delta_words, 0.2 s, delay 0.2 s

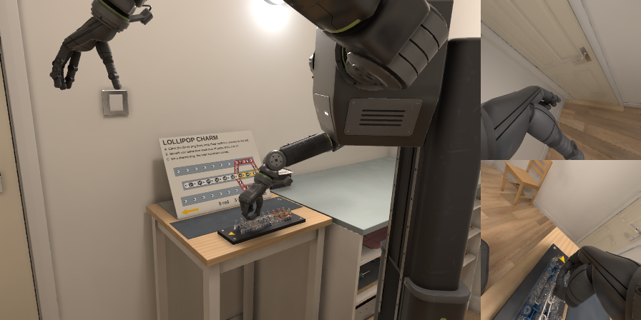R 41 425 973, 0 100 0, -82 0 -57, 0, tips 14 35 91, 16 43 93, 5 37 53, -8 36 47, -18 35 43. L -281 5 635, 0 100 0, 100 0 -8, 81, tips 13 10 103, 18 -89 104, 3 -89 105, -11 -90 102, -24 -88 86. Base. Camera 466, 0 23 97, 100 -1 0

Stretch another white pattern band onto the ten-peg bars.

R right 6 up 1 away 5 tipaway 0t502507496i502492495m500500500r500499501l500500500 L away 1 tipaway 0
